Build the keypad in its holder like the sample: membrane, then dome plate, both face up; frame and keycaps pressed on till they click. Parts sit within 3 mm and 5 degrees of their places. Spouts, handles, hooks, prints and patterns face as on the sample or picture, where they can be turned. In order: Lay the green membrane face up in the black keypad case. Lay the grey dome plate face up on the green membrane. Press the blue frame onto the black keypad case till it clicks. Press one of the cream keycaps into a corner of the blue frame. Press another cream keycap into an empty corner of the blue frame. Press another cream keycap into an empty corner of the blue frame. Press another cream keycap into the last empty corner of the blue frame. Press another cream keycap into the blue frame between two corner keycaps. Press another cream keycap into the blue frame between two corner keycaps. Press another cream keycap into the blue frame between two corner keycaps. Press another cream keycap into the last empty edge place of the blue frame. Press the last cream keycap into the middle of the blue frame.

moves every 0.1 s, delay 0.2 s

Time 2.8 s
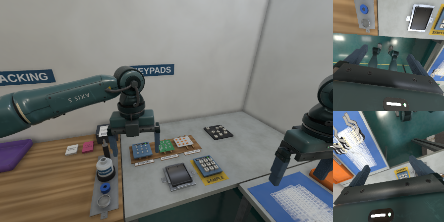C525 R577575311500600499401500487110e627522256 L478577337500600500599500513110e416533296 E492525

hold
B501499502
B503496506
B506491511
B509486517
B512482523
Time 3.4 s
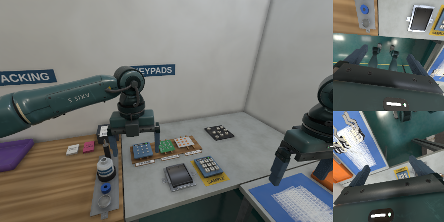C525 R577575311500600499401500487110e627522256 L478577337500600500599500513110e416533296 E492525

B515478528
B518475533
B521472538
B522469541
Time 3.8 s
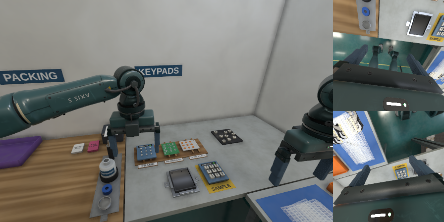C525 R577575311500600499401500487110e628522256 L478577337500600500599500513110e416533296 E492525

B524467544
B526465546
B527463549
B528462550
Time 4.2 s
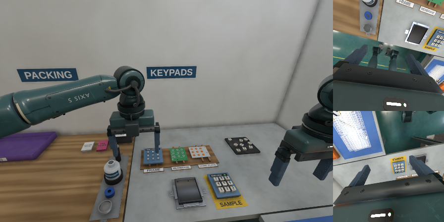C525 R577575311500600499401500487110e627522256 L478577337500600500599500513110e415533296 E492525

B528463550
B527463550
B526464549
B525465546
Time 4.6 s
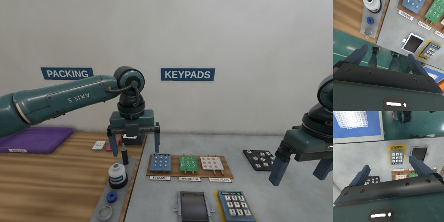C525 R577575311500600499401500487110e627522256 L478577337500600500599500513110e416533296 E492525

B525466544
B523468542
B520472538
B518475534
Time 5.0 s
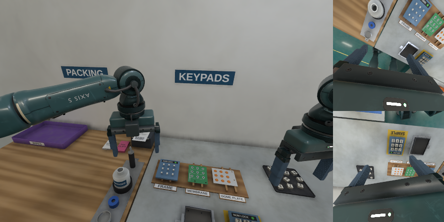C525 R577575311500600499401500487110e627522256 L477577337500600500599500513110e415533296 E492525

B516479528
B513482524
B509486518
B506490513
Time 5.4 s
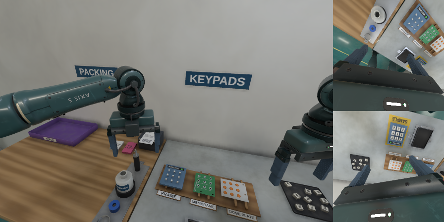C525 R577575311500600499401500487110e627522256 L477577337500600500599500513110e415533296 E492525

B503495506
hold
hold
E498501
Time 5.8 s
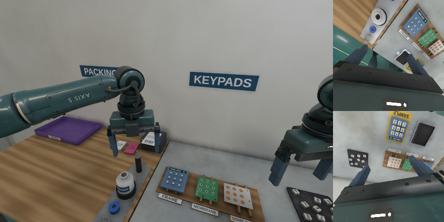C525 R577575311500600499401500487110e627522256 L477577337500600500599500513110e415533296 E492525

E481510
E452526
E420543
E399554
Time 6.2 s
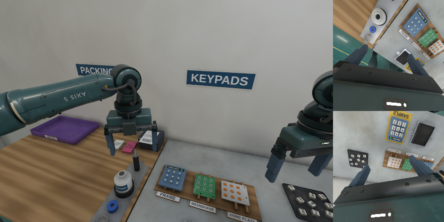C526 R574574314500600499401500483110e626522261 L474577336500600500599500517110e413532293 E490526

E400554
E422542
hold
hold
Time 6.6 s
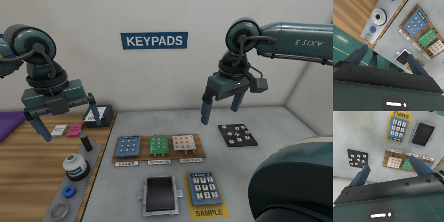C539 R530569339500600499417500444110e600516313 L430571317500600500583500556110e393527253 E466540

hold
hold
hold
hold
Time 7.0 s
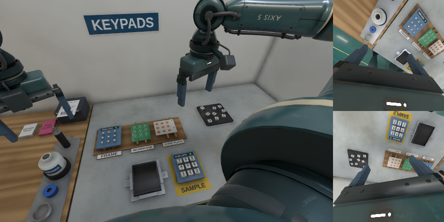C542 R522568341500600499422500438110e594515320 L424570312500600500578500562110e392526245 E461542

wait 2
R501500501500502500500
R502501502500504500500
R504503503500507501500e504505498
R505504504499511502500e506507497
R506504504499514502500e507510497
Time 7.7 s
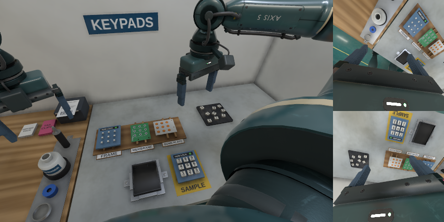C542 R523569342500600499418499442110e595517320 L424571312500600500578500562110e392526245 E461542

R507506505499516502500e507512497
R507508505498519502500e507513497
R506510505498521503500e507515497
R505512505497522503500e508518497
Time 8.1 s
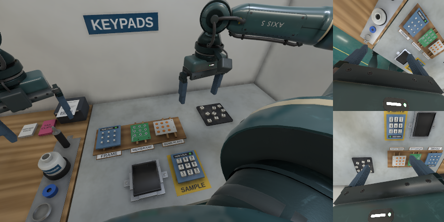C542 R525571344496600498409496460110e597520319 L424571312500600500578500562110e392526245 E461542

R503513505496523503500e505518499
R501515504496524502500e503520501
R497516503495524502500e502523503
R494516502495524502500e499524506
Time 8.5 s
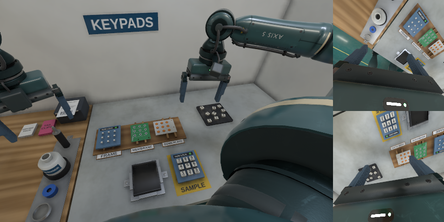C542 R527576346491599495401491493110e600527318 L424571312500600500578500562110e392526245 E461542

R491517502494524501500e496523507
R487517501494523500500e494523509
R484516500494522500500e490520511 Le501499500
R482515500495521499500e488517513
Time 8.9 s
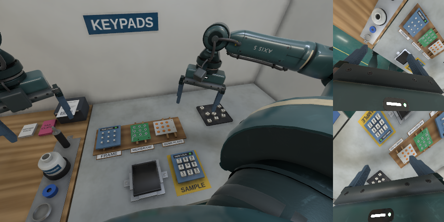C542 R524583347487599491405490528110e599537320 L424571312500600500578500562110e392526245 E461542

R480512500496520498500e486513514
R479511499497519497500e483510515
R479510499498518496500e482507515
R481508500499516495500e481504515
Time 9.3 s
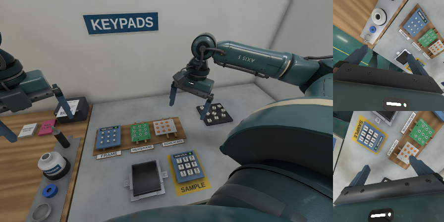C542 R515589347486598488419496558110e592545327 L424570312500600500578500562110e392526245 E461542

R482506501500515495500e482500514
R483504501502514495500e482498513
R485503501503513495500e482496512
R487502502503512496500e485494510
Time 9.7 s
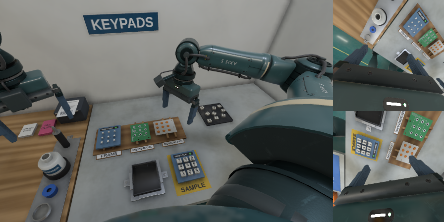C542 R507592347491599491434501575110e584546333 L424570312500600500578500562110e392526245 E461542

R490501503503510496500e488494508
R492500503503509496500e489494507
R494500503503507497500e489493506
R495499503503506497500e492493505
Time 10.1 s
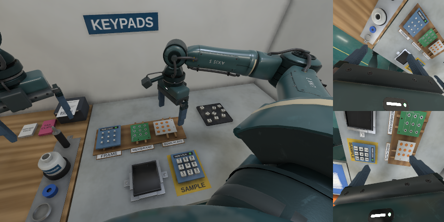C542 R503593348496600496445502584110e580544336 L424571312500600500578500562110e392526245 E461542

R496499502502505498500e495496503
R498500501501503499500e497497502
hold
hold
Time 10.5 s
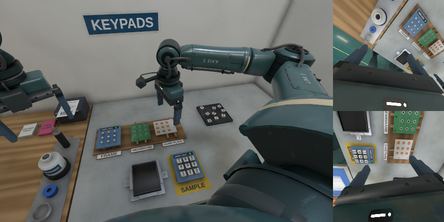C542 R501593349500600500453500588110e576542338 L424571312500600500578500562110e392526245 E461542

R500499500
hold
hold
R498502501500504500500 L500500499
R494505502501509500500 L499500498
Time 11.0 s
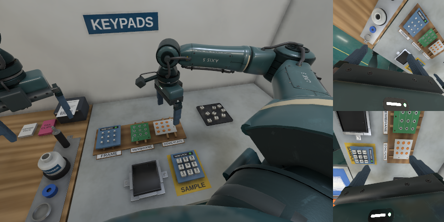C542 R501592349500600500453500588110e576541338 L424570312500600500578500562110e392526245 E461542

R489511504501518500500 L497500496
R483517506500528500500 L496500493
R479522507500534500500 L495500490
R478523508500537500500 L494500489
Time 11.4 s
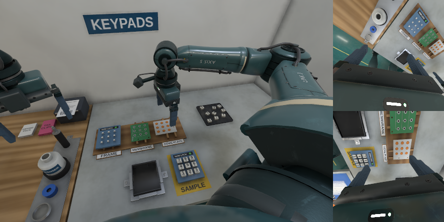C542 R498596350500600500471500596110e571543340 L423570311500600500578500562110e391526244 E461542

R478522508500537501500 L494500488
R478522509501537501500 L493500488
R477523508501537500500 L493500488
R477523508500538500500e474508505 L494500488
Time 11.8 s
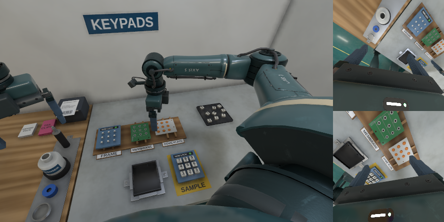C542 R488605353500600500524500597110e562547343 L421570306500600500578500562110e387526239 E461542

R478522508500537501500 L494501488
R478522509501538501500 L494500488
R478523508501537500500 L494500489
R478522508500536500500 L494500490
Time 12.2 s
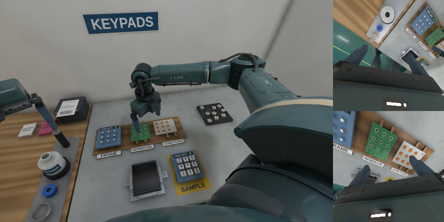C542 R480613356500600500566500575110e554550344 L418570302500600500578500562110e385526235 E461542

R482517507500530501500 L495500492
R488512504501521501500 L497500495
R493506502501511501500 L499500498
R498503501500504500500 L500500499
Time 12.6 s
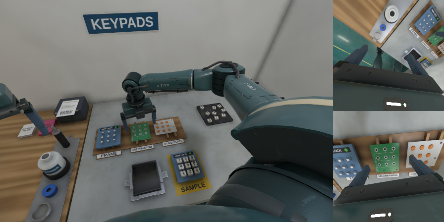C542 R471623360501600500595500532110e543555344 L416570298500600500578500562110e383527231 E461542

hold
R500500500
R500500500500500500497
R501504497
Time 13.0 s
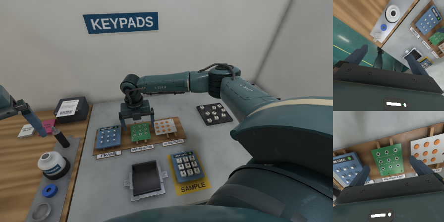C542 R469624360500600500598500522110e541556344 L415570297500600500578500562110e382527231 E461542

R502511493500500500497
R502513493
R501509497500500500497
R500506499
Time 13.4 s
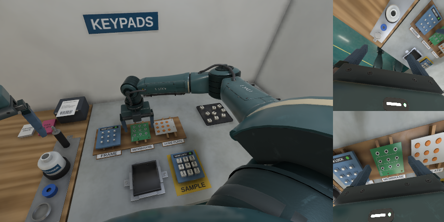C542 R470627359500600500598500522104e542558344 L415570297500600500578500562110e382527231 E461542

R500505500500500500497
R500504500
R500502500500500500497
hold
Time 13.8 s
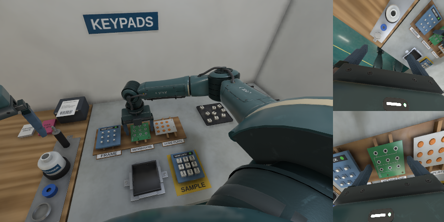C542 R470630358500600500598500522098e542559344 L415570297500600500578500562110e382527231 E461542

R500500500500500500497
hold
R500500501500500500497
hold
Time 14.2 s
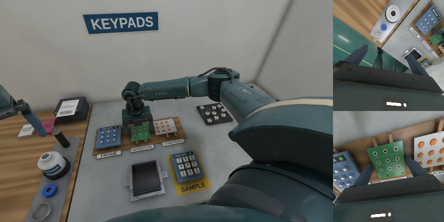C542 R470630358500600500598500522092e542559344 L415570297500600500578500562110e382527231 E461542

R500499500500500500497
hold
R500500500500500500497
hold
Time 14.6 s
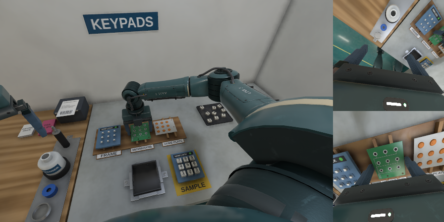C542 R470630358500600500598500522086e542559344 L415570297500600500578500562110e382527231 E461542

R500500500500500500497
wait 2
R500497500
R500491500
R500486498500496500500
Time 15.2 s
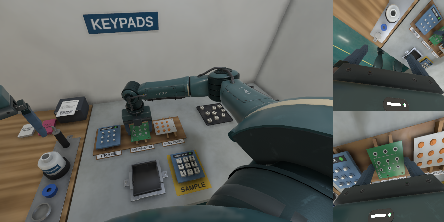C542 R470630358500600500598500522083e542559344 L415570297500600500578500562110e382527231 E461542

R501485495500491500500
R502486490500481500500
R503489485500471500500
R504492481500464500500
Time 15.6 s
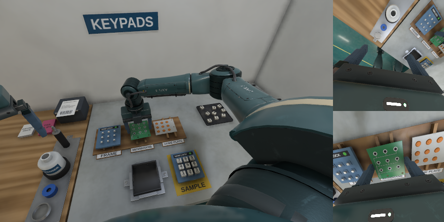C542 R470625357500600500595500531084e543556344 L415570297500600500578500562110e382527231 E461542

R504495479500460500508
R505498479500460499508
R505500479500460499500e505496500
R504500480499461499500e504493501
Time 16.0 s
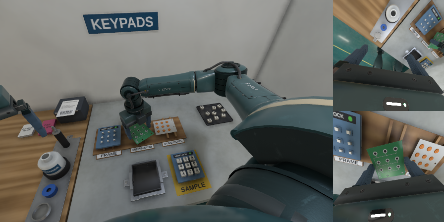C542 R472621349500600501565500576084e546555344 L415570297500600500578500562110e382527231 E461542

R504500480499461500500e503494501
R505500480500460500500e504498500
R505500479500460500500
R504500479500460499500
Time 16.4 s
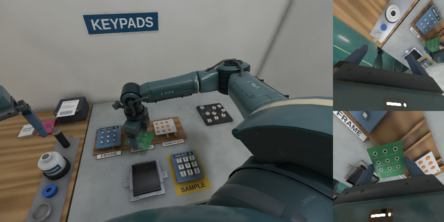C542 R474622340500600500513500599083e548553345 L415570297500600500578500562110e382527231 E461542

R504501479500460499500
R504500479500460499500
R505500479499460500500
R504500480499460500500
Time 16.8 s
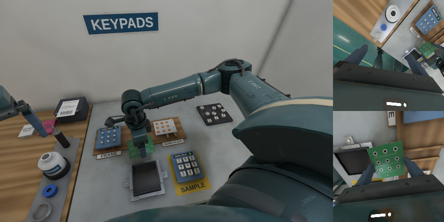C542 R476622331500600501455499589083e548553345 L415570297500600500578500562110e382527231 E461542

R504500480500461500500
R504500479500461499500
R505502479500460499500e495496501
R505504480500460500500e495495501
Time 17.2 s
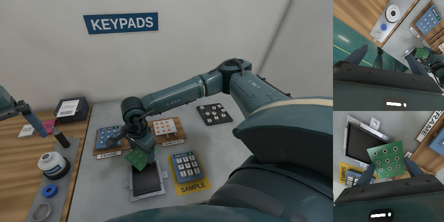C542 R478622322500600500413500550083e548552345 L415570297500600500578500562110e382527231 E461542

R504506480500462500500e495498501
R503509483500468500500
R503512488500477499500
R502510494500487500500
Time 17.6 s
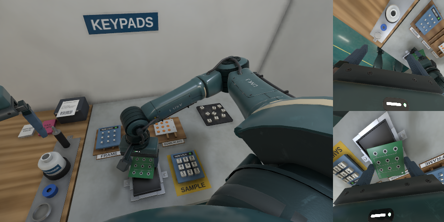C542 R479624314500600501400500495083e545552345 L415570297500600500578500562110e382527231 E461542

hold
hold
hold
hold
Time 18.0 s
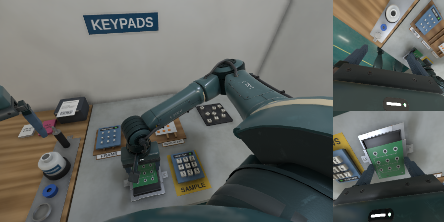C542 R480627311500600501402500479083e545553345 L415570297500600500578500562110e382527231 E461542

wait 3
R502501495500499500500
R504502489
R504503489
R502503494
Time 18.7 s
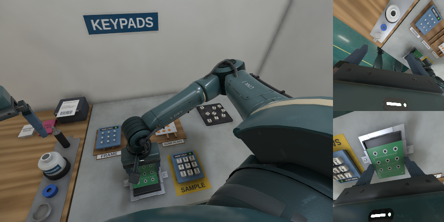C542 R481627309500600501402500478083e545553345 L415570297500600500578500562110e382527231 E461542

R501503498
R500503500500499500510
R500503500500499500507
hold
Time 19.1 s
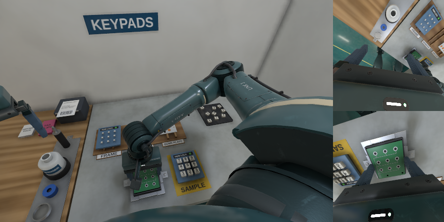C542 R481629308500600501403500478087e544554345 L415570297500600500578500562110e382527231 E461542

hold
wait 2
R500496500
R500491501499501500512
R502487507500506500500
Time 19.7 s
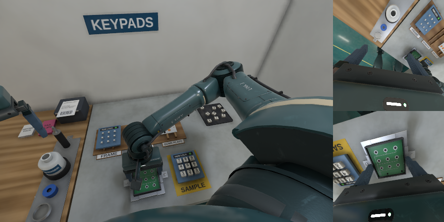C542 R482629308500600501403500477090e544554345 L415571297500600500578500562110e382527231 E461542

R506488516500513500500
R511490530500523500500
R514493542500531500500
R516495548500536500500
